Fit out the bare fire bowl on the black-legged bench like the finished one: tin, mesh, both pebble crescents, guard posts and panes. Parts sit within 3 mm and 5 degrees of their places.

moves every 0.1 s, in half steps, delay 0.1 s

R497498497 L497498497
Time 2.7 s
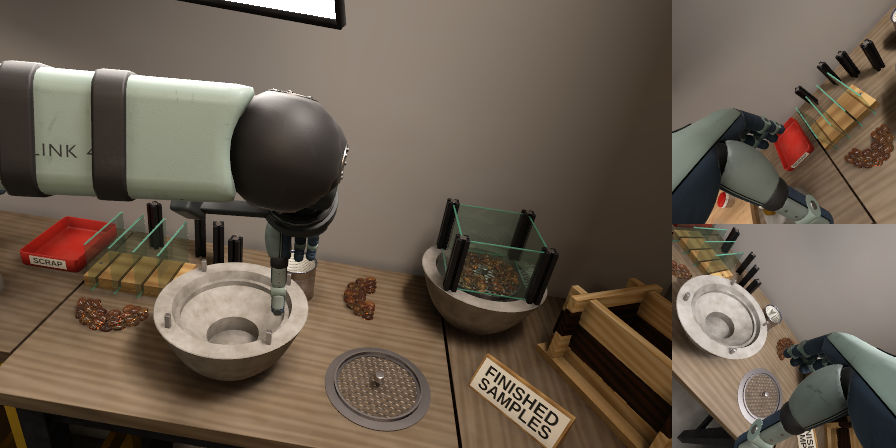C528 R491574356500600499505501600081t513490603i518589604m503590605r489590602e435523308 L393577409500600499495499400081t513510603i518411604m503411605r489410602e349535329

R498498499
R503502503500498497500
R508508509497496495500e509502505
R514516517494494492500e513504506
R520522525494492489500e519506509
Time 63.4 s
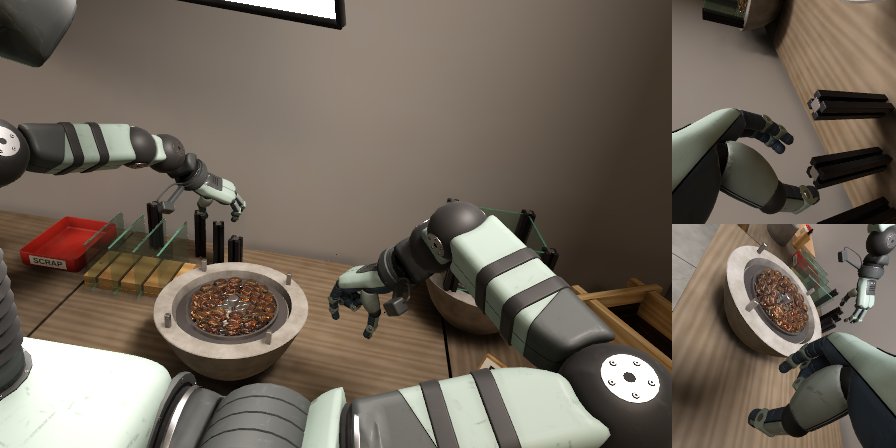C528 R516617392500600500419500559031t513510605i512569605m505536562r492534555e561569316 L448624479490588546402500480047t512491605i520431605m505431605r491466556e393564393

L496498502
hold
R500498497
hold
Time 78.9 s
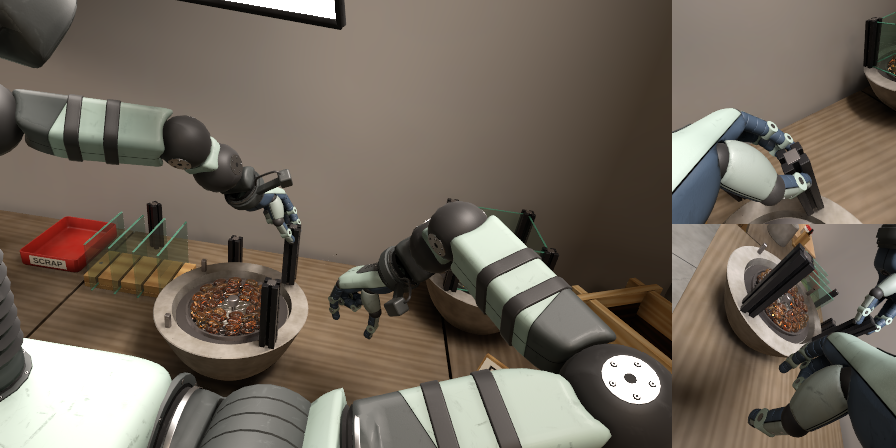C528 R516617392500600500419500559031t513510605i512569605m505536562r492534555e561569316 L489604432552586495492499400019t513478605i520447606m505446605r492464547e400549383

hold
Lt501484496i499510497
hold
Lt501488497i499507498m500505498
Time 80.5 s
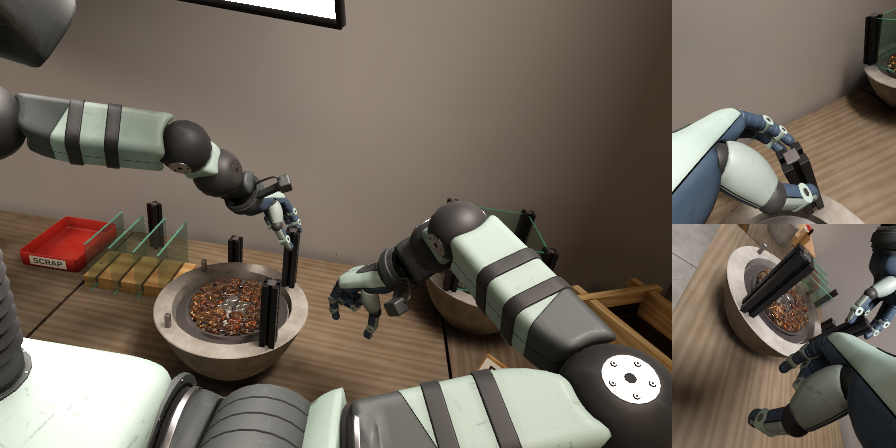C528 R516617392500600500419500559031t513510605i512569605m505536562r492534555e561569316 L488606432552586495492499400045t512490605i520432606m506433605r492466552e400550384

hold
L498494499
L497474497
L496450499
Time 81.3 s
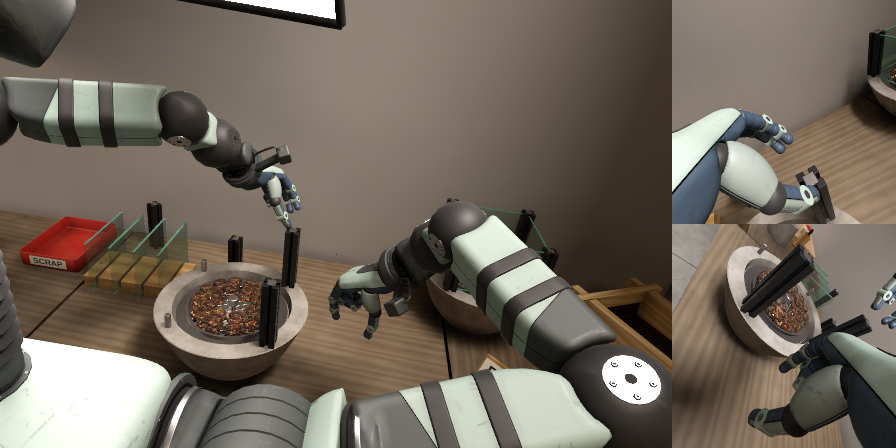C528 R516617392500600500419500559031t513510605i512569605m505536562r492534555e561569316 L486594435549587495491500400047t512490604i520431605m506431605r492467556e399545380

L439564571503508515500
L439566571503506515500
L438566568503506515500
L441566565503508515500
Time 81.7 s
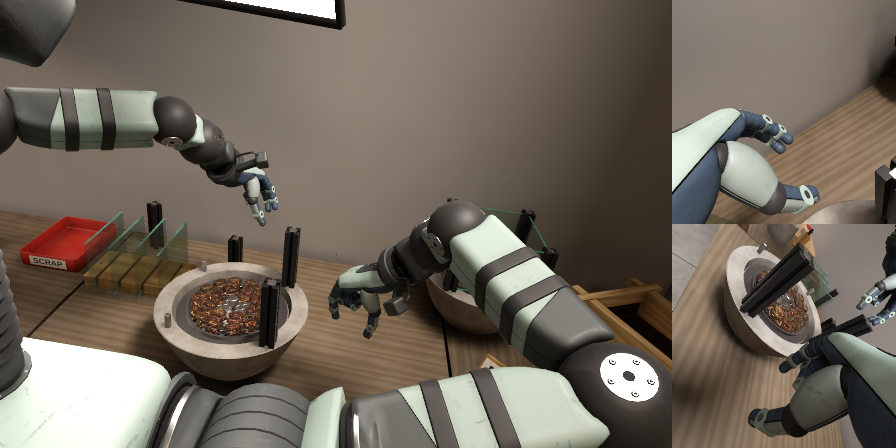C528 R516617392500600500419500559031t513510605i512569605m505536562r492534555e561569316 L474605450540592494486500401047t512490604i520431605m506431605r492466556e396551385

L444564565504508514500
L445560564502506513500
L455546549502504510500
L471530530502502507500
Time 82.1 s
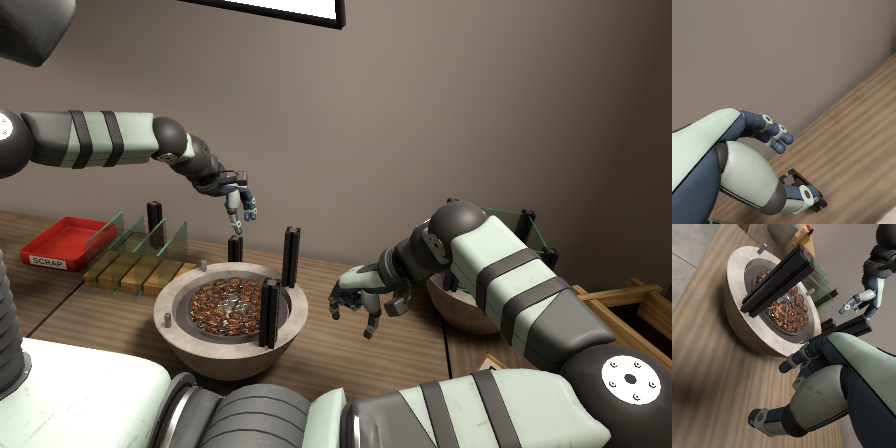C528 R516617392500600500419500559031t513510605i512569605m505536562r492534555e561569316 L462620464529595493480499402047t512490604i520431605m506431605r492466556e396560391

L485514511502502504500
L494504500
hold
hold
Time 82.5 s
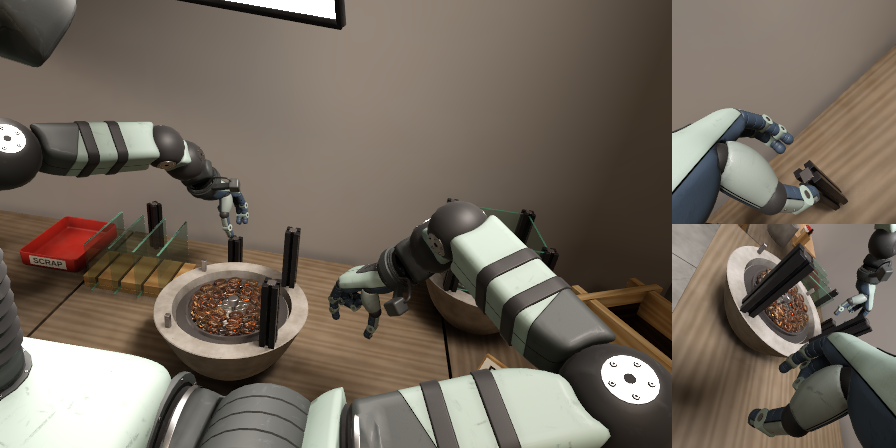C528 R516617392500600500419500559031t513510605i512569605m505536562r492534555e561569316 L458624468526596494478499402047t512490604i520431605m506431605r492466556e397563392

L497512497t500498500i500502500m500502500
L497528497t500494500i500505500m500505500
L497536497m500505500
L497538497i500505500m500505500
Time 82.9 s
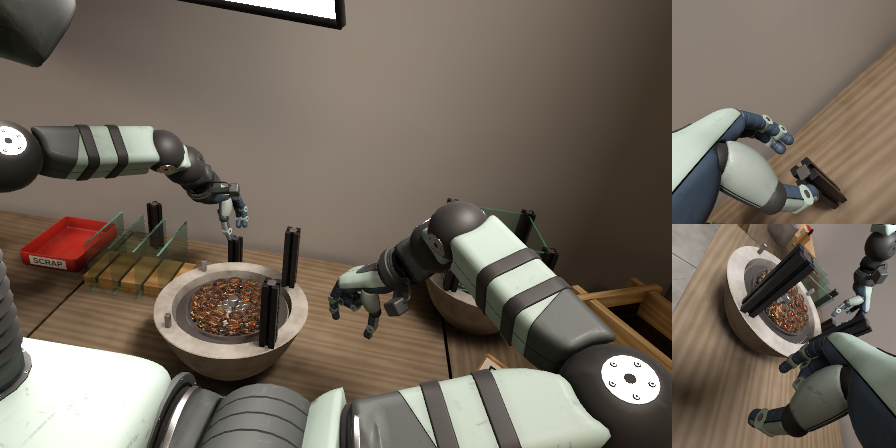C528 R516617392500600500419500559031t513510605i512569605m505536562r492534555e561569316 L458627468526596494479499402043t513489604i520433605m506433605r492466556e397564393

L498534496t500496500i500505500m500505500
L497526497t500496500i500505500m500505500
L497512497i500505500m500505500
Lt500496500i500505500m500505500
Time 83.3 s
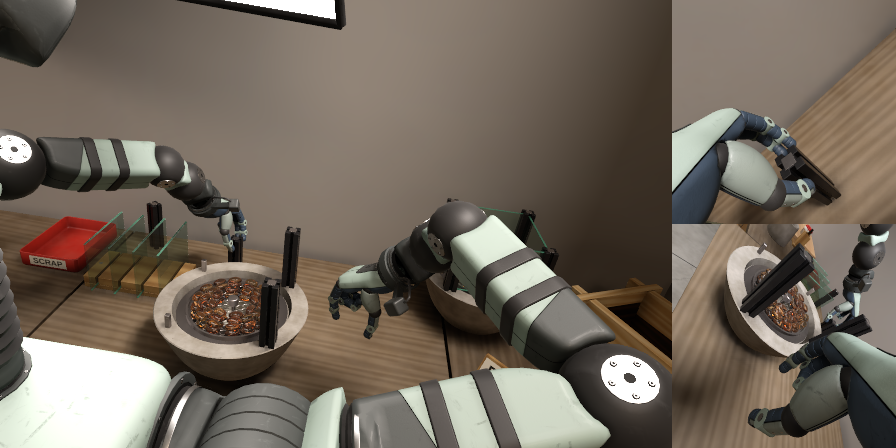C528 R516617392500600500419500559031t513510605i512569605m505536562r492534555e561569316 L458634468526596494479499402031t513483604i520439605m506439605r492466556e397567394

Lt500496500i500506500m500505500
Lt500496500i500506500m500505500
Lt500496500i500506500m500506500
Lt500499500i500501500m500501500
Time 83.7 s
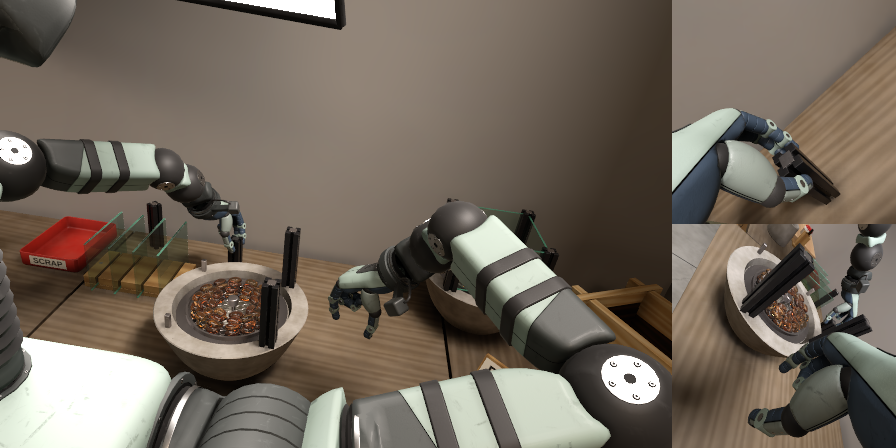C528 R516617392500600500419500559031t513510605i512569605m505536562r492534555e561569316 L458635468526596494479499402022t513480605i520445606m506445606r492466556e397568394

Lt500494499i499503499m500502499r500500499
Lt501488497i499505498m499504498r500500498
L498496499t501484496i499507498m499507497r500500497
L497472497i499507498
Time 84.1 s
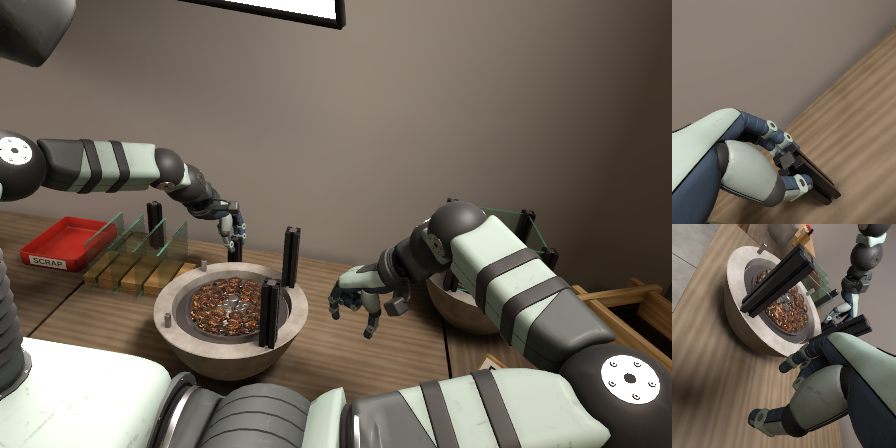C528 R516617392500600500419500559031t513510605i512569605m505536562r492534555e561569316 L458635468526596494479499402020t513479605i520447606m505446606r492466555e397568394

L497444497i499509498m500508497r500500498
L498420496r500500498
L497410495t502485496r500500498
L497404492499498502500
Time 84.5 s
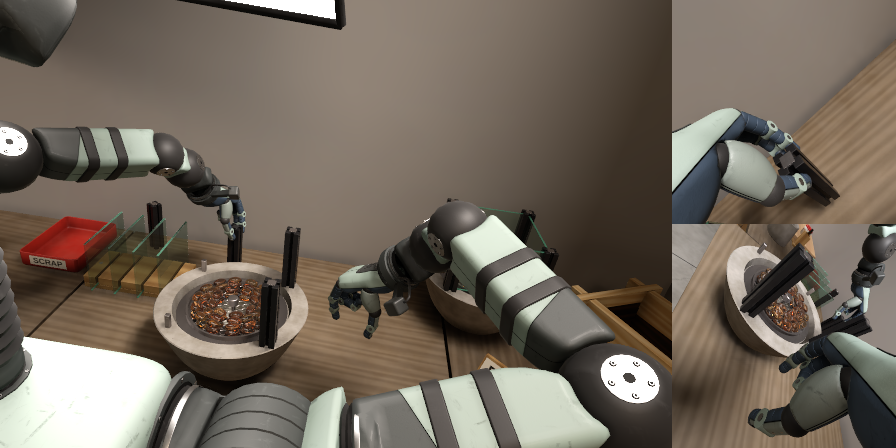C528 R516617392500600500419500559031t513510605i512569605m505536562r492534555e561569316 L458625469526596494479500402019t512478605i520447606m505447605r492466552e397563392

L496404489i499508497r500500498
L494408474e500462479
L488412455e480454475
L482430429500498500500r500499498
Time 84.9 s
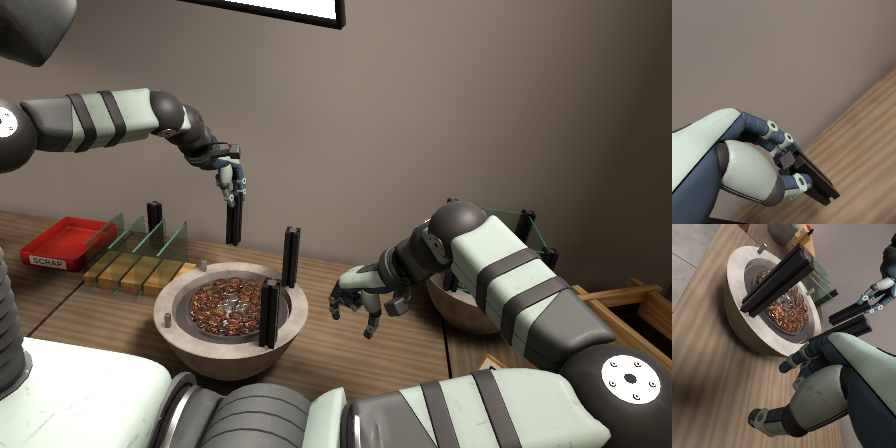C528 R516617392500600500419500559031t513510605i512569605m505536562r492534555e561569316 L457605466525597494480499402019t512478605i520447606m505447605r492466550e398554387

L479450405500494500500
L478474388500494500500
L474492383500496500500
L476504381498496499500r500499499
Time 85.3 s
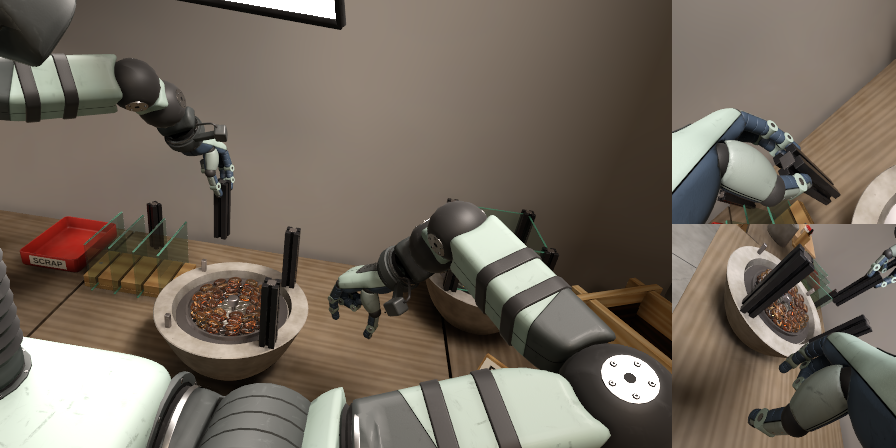C528 R516617392500600500419500559031t513510605i512569605m505536562r492534555e561569316 L454594448526596495482499402019t513478605i520447606m505447605r492465548e386542379

L475506378498494499500
L477506380500494500500
L477506380499496502500
L477506385499496502500e472482465
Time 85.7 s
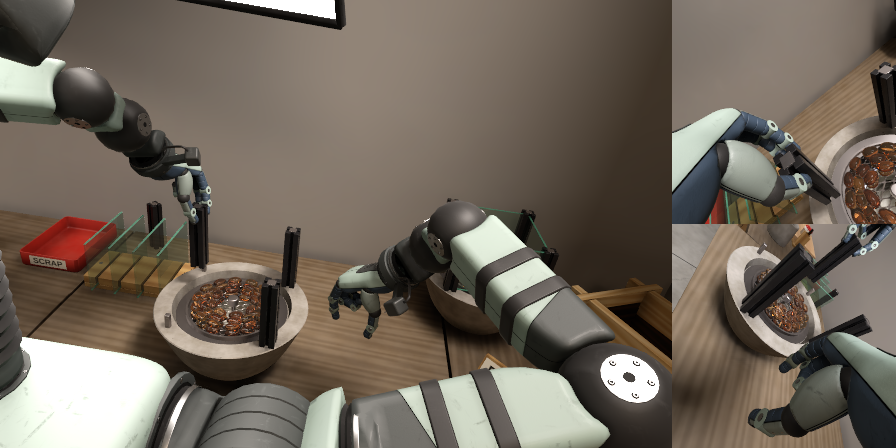C528 R516617392500600500419500559031t513510605i512569605m505536562r492534555e561569316 L450595426527596496486500401019t513478605i520447606m505447605r492465547e373535370

L478506394500496500500
L483506419500496500500
L488502447
L494500471
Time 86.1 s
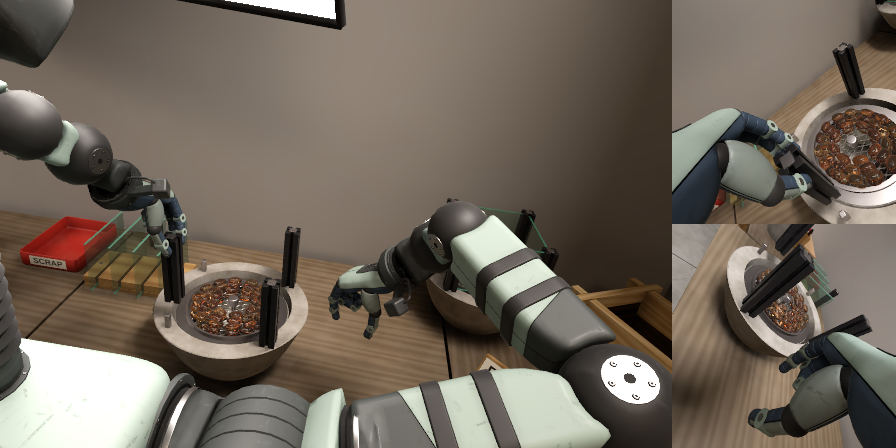C528 R516617392500600500419500559031t513510605i512569605m505536562r492534555e561569316 L446596401527596498489501401019t513478605i520447606m505447605r492465547e368531362

L497500482
hold
L497500495
hold
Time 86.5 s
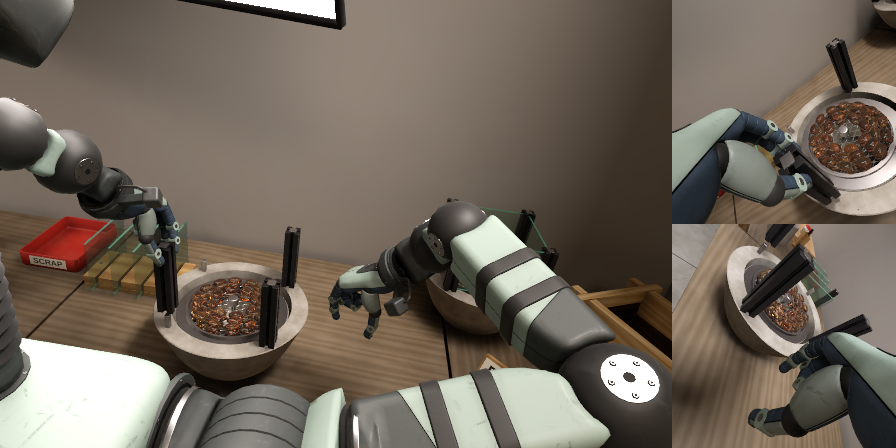C528 R516617392500600500419500559031t513510605i512569605m505536562r492534555e561569316 L445597397527596497490500401019t513478605i520447606m505447605r492465547e368530361

L497498497
hold
L497506497497500500500
L498516496
L498518496
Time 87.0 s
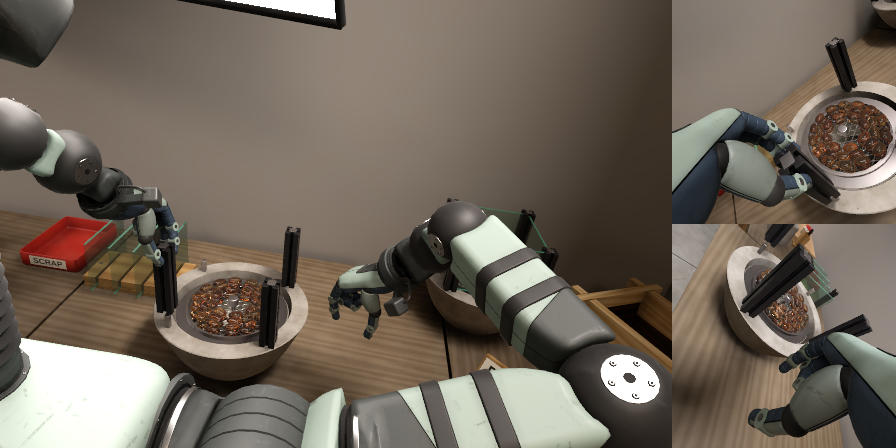C528 R516617392500600500419500559031t513510605i512569605m505536562r492534555e561569316 L445597397527596496489499401019t513478605i520447606m505447605r492465547e368530361

L497516497
L496518499
L497520497
L498520499
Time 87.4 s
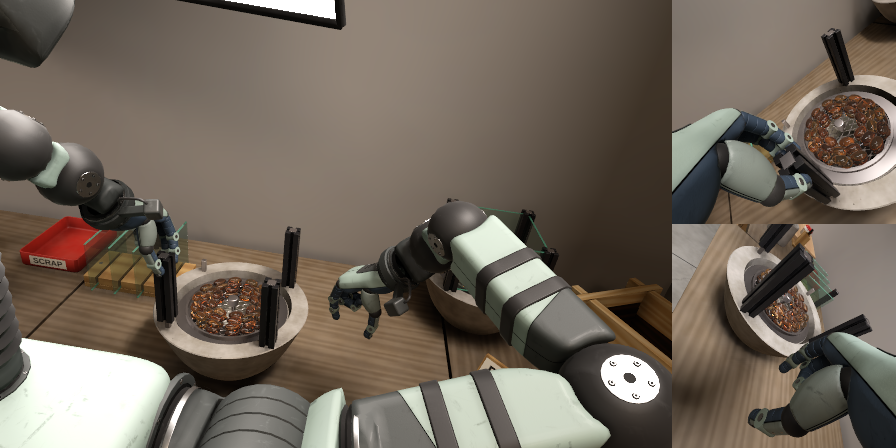C528 R516617392500600500419500559031t513510605i512569605m505536562r492534555e561569316 L445601396526596496489498401019t513478605i520447606m505447605r492465547e369530362

L498516499
L497510497
hold
hold
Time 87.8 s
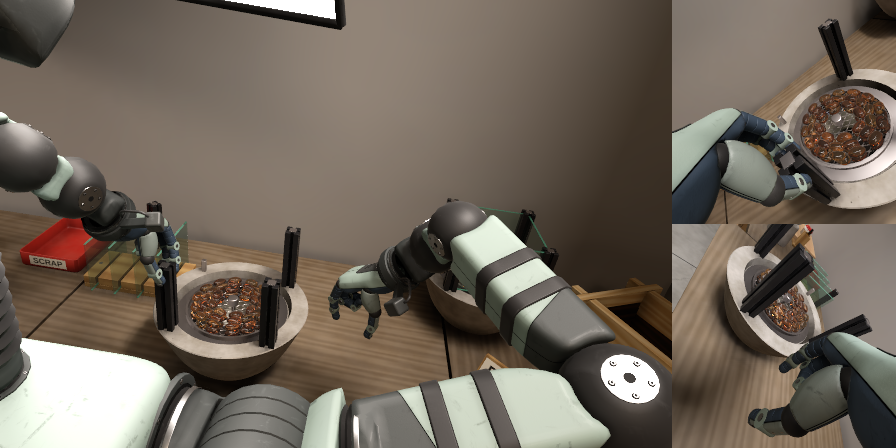C528 R516617392500600500419500559031t513510605i512569605m505536562r492534555e561569316 L445605397526596496489498401019t513478605i520447606m505447605r492465547e370531364

hold
Lt501492498i499504499m500503499
L498498499t499500500i500501500m500501500
Lt500501500i500499500m500499500
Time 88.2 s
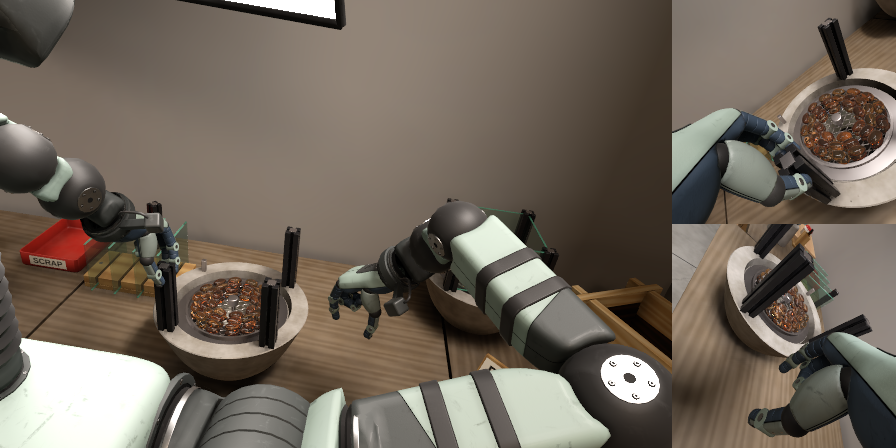C528 R516617392500600500419500559031t513510605i512569605m505536562r492534555e561569316 L445605396526596496489499401019t513479605i520447606m506447606r492465547e370531364

hold
Lt501500500i500499500m500499500
Lt500501500i500499500m500499500
Lt500505500i500494500m500495500
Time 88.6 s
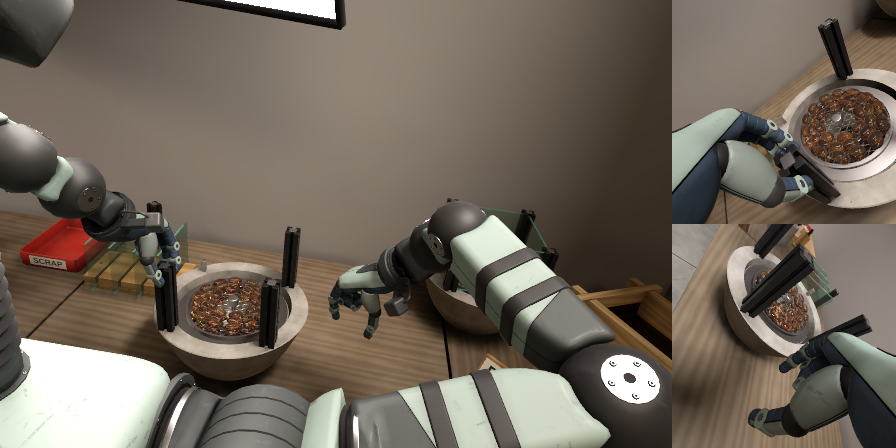C528 R516617392500600500419500559031t513510605i512569605m505536562r492534555e561569316 L445605397526596496489498401023t512481605i520446606m506445606r492465547e370531364

Lt500508499i500490499m500491499r500501504
Lt500509500i500488500m500489500
Lt500507500i500490500m500490500r500501505
Lt500503500r500501505
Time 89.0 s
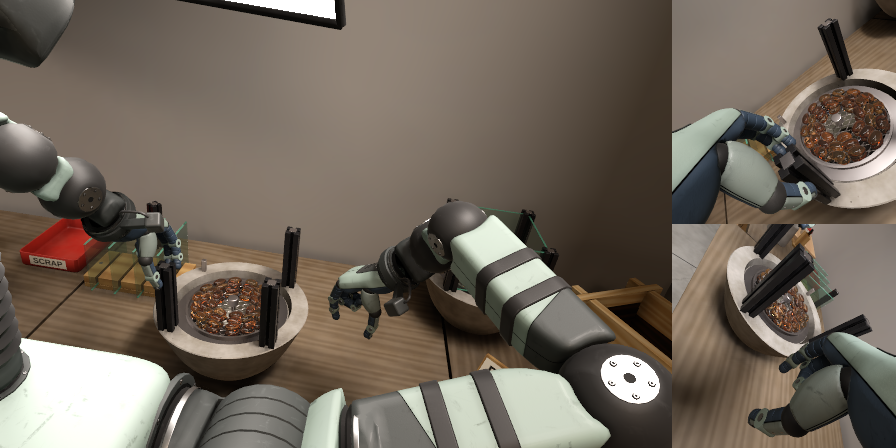C528 R516617392500600500419500559031t513510605i512569605m505536562r492534555e561569316 L445605397526596496489498401041t512488604i521435605m506436605r492466550e370531364

Li499498500
Lr500500503
hold
L497484497
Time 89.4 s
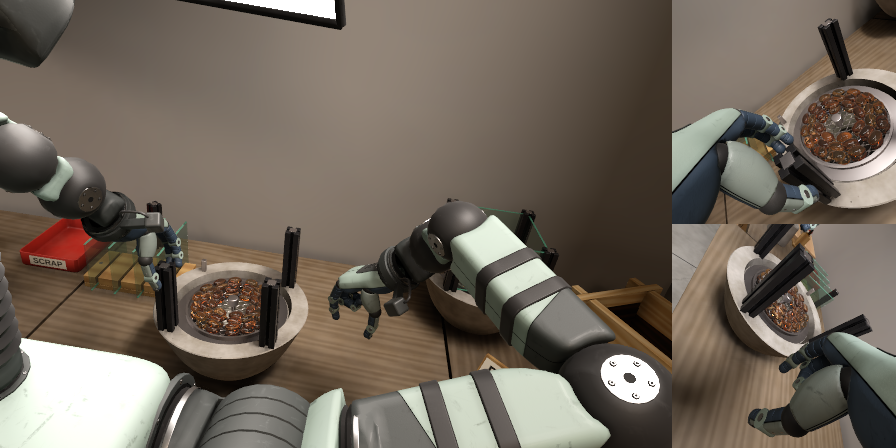C528 R516617392500600500419500559031t513510605i512569605m505536562r492534555e561569316 L445605397526596496489498401046t512490604i520431606m506431606r492466555e370531364

L497460497
L492448512503502503500
L482452540503506508500
L471474570505510515500
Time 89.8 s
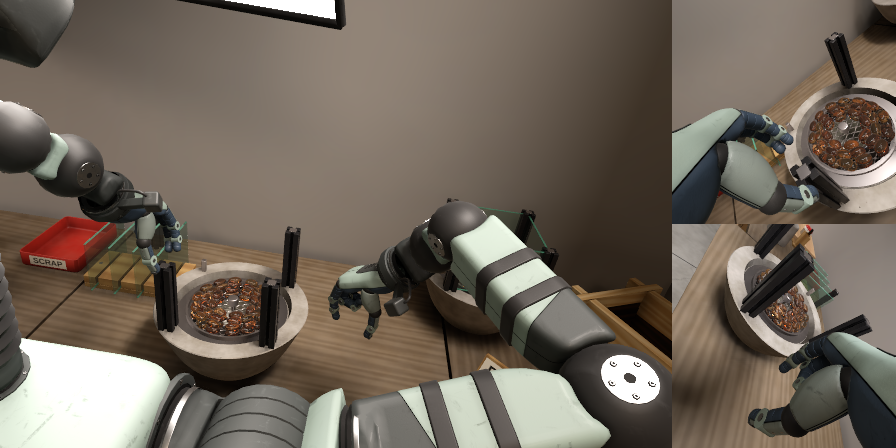C528 R516617392500600500419500559031t513510605i512569605m505536562r492534555e561569316 L444597399525597497488499401046t512490604i520431606m506431605r492466555e368530361

L463504595507514519500e495522533
L460522605510516522500e500528543
L458528607510516522500
L458526607512516523500
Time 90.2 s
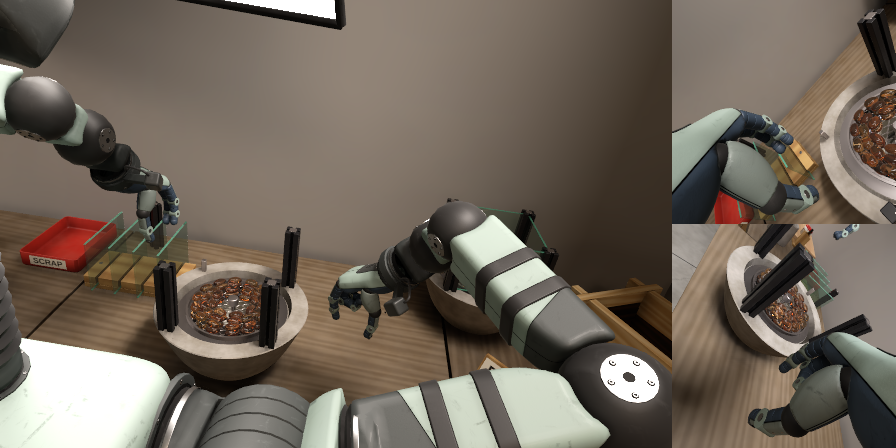C528 R516617392500600500419500559031t513510605i512569605m505536562r492534555e561569316 L436599419510599500478502402046t512490604i520431606m506431605r492466555e366534366

L458526604512516523500
L458526604510516525500
L458528607509516523500
L460528605510516522500
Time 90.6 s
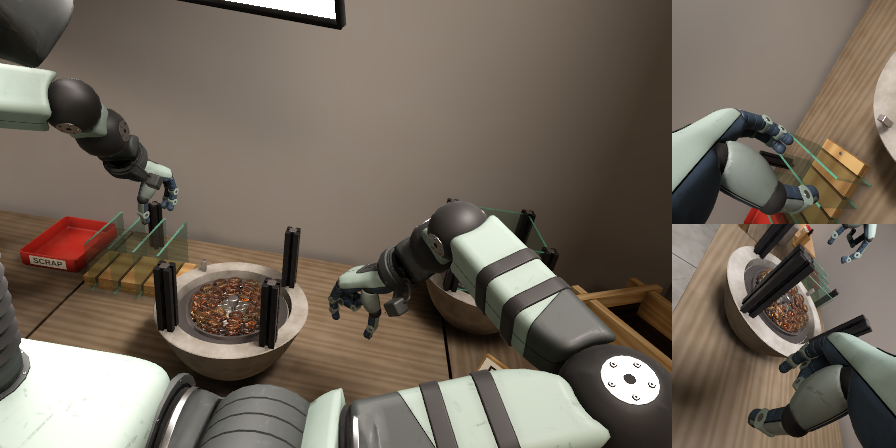C528 R516617392500600500419500559031t513510605i512569605m505536562r492534555e561569316 L427605442493600506466504406046t512490604i520431606m506431605r492466555e370539374

L460528605512518523500
L458526604512516523500
L458528604510516522500
L461528604510516522500
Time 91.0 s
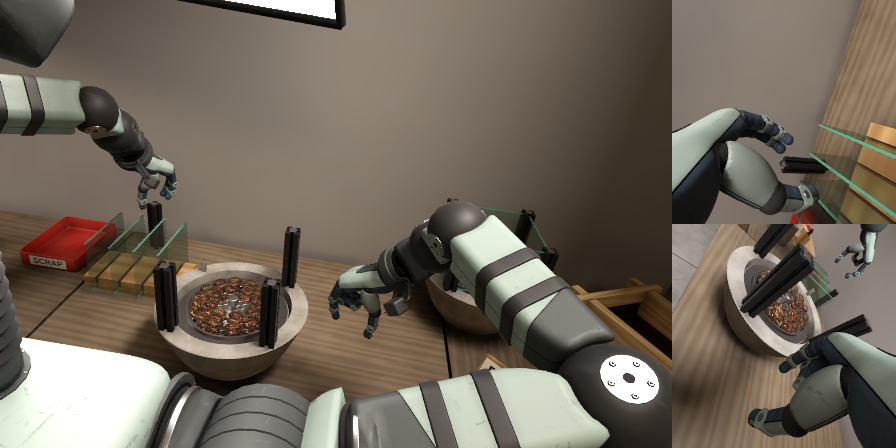C528 R516617392500600500419500559031t513510605i512569605m505536562r492534555e561569316 L418611466478596515455503411046t512490604i520431606m506431605r492466555e376545382

L460528605510516522500
L459528602510516522500
L460530598511516520500
L469532579510512516500
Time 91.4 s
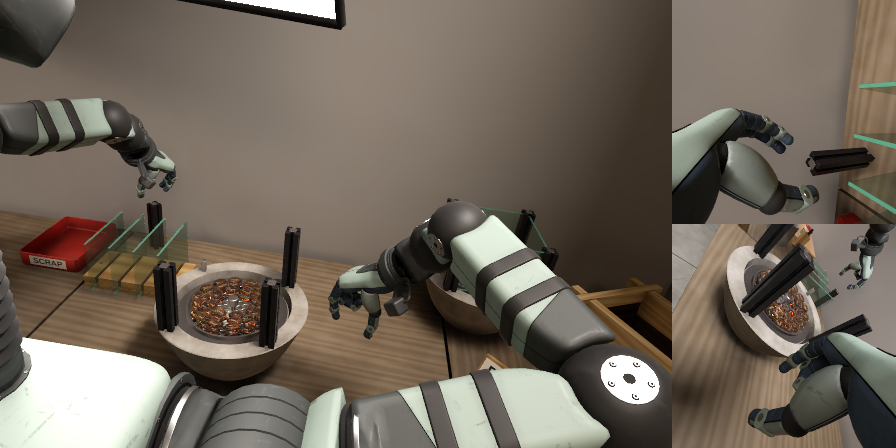C528 R516617392500600500419500559031t513510605i512569605m505536562r492534555e561570316 L409618488465590524444500417046t512490604i520431606m506431605r492466555e386558391

L482534542506506508500
L493528515505502504500
L494512500
hold
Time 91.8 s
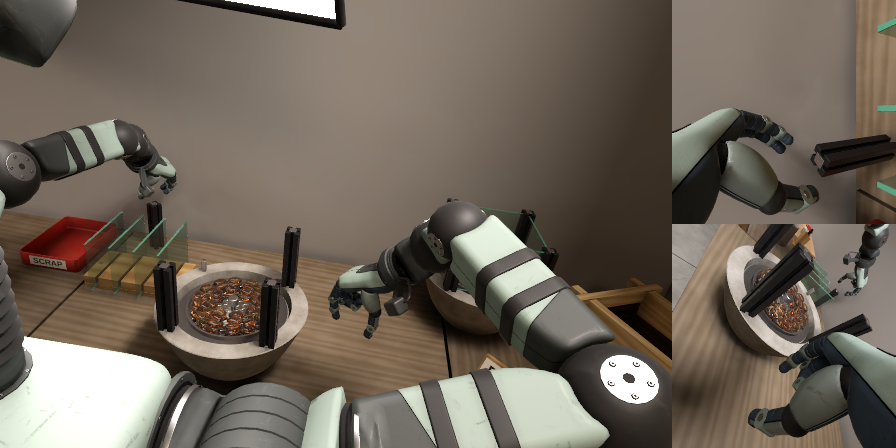C528 R516617392500600500419500559031t513510605i512569605m505536562r492534555e561570316 L406625498460587529440499420046t512490604i520431606m506431605r492466555e393572396

hold
L498500496
L498506496t500496500i500503500m500504500
L498520496498502499500t500495500i500505500m500505500
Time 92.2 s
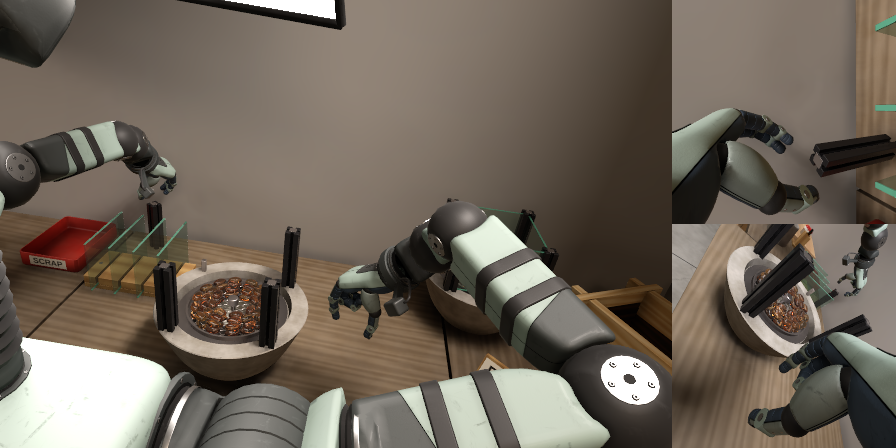C528 R516617392500600500419500559031t513510605i512569605m505536562r492534555e561570316 L406625497460587529441499420046t512490604i520431606m506431605r492466555e393572396

L498532496t500495500m500505500
L498538496t500496500i500505500m500506500
L498538496t500496500i500506500m500505500
L498532496t500496500i500506500m500506500
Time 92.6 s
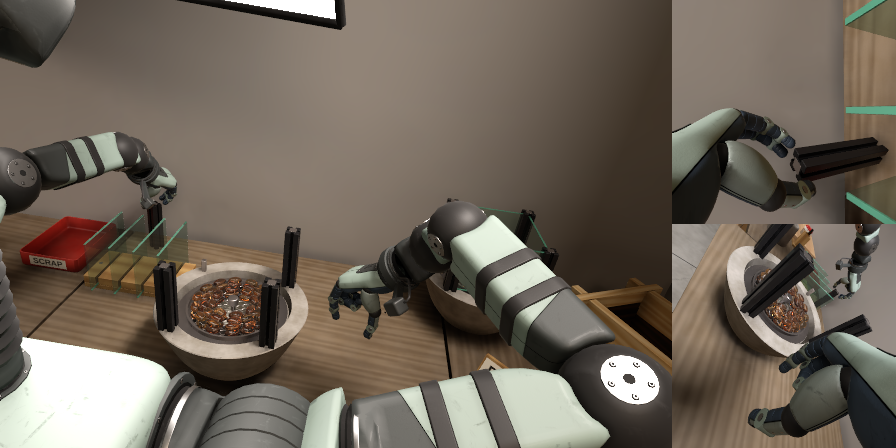C528 R516617392500600500419500559031t513510605i512569605m505536562r492534555e561570316 L406632497460587529440499420034t512485604i520437606m506438606r492466555e392575397

L497522497t500496500i500506500m500506500
Lt500496500i500506500m500506500
Lt500496500i500506500m500506500
Lt500496500i500506500m500506500
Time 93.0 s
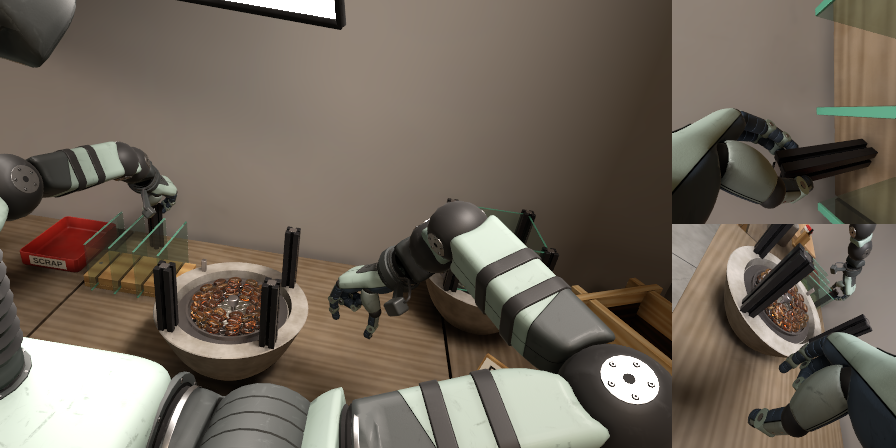C528 R516617392500600500419500559031t513510605i512569605m505536562r492534555e561570316 L406636497460587529440499420023t513480605i520445606m506445606r492466555e392577397

Lt500501500m500501500
L497500495t500494499i500503499m499503499
Lt501488497i499504498m499504497r500500498
Lt502483496i499506498m499506497
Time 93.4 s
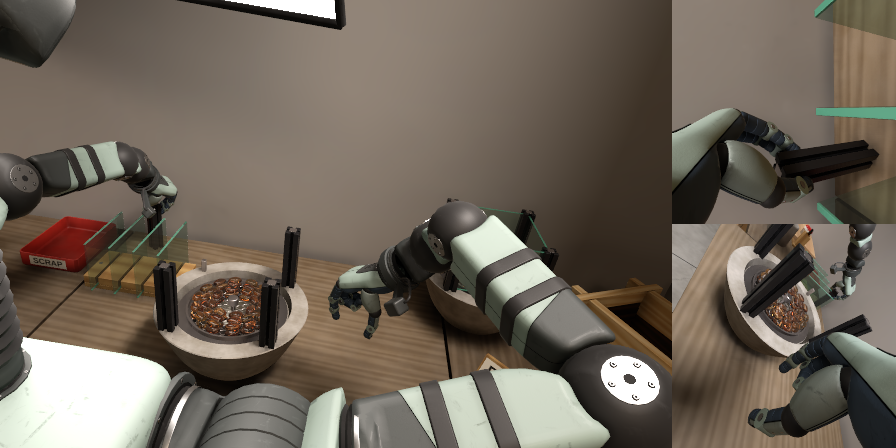C528 R516617392500600500419500559031t513510605i512569605m505536562r492534555e561570316 L406636497460587529440499420021t512481605i520448606m505447606r492466555e392577397

Li499506498m500506497r500500497
L497486497t502484496i499508498m500507497
L498462496m500508497r500500498
L498434496t501485496r500500498
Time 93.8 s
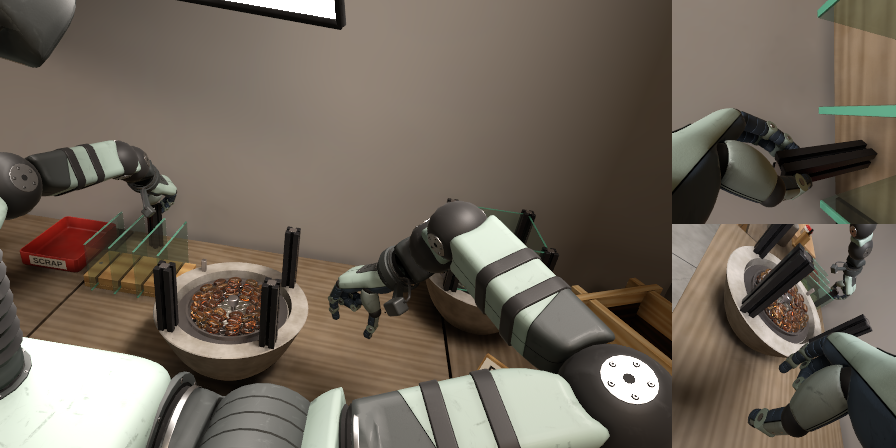C528 R516617392500600500419500559031t513510605i512569605m505536562r492534555e561570316 L406635497460587529440499420019t513479604i520447606m505447605r492466552e392577397

L497416495
L498406490500502500500i499508497r500500498
L504404483500506500500
L514408472500510500500m500507497r500500498
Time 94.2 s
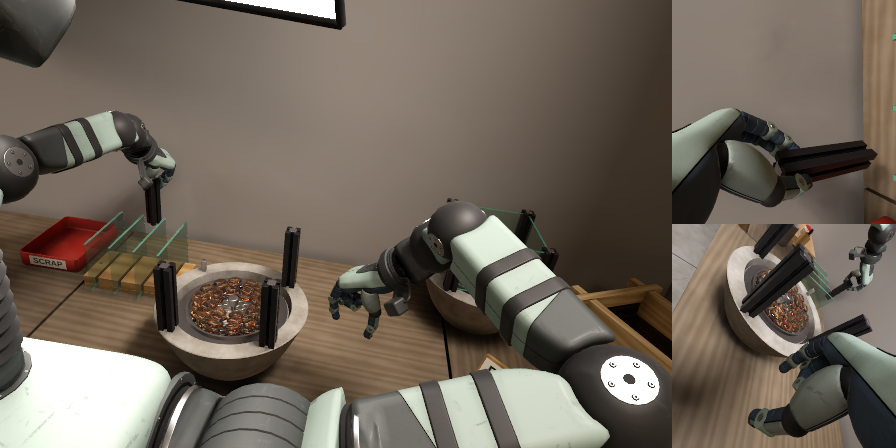C528 R516617392500600500419500559031t513510605i512569605m505536562r492534555e561570316 L406617497461587529439499421019t513479605i520448606m505447605r492466550e393570395

L524416454500518500500
L535432435500528500500
L546452419500536500500r500499499
L557472406501540498500
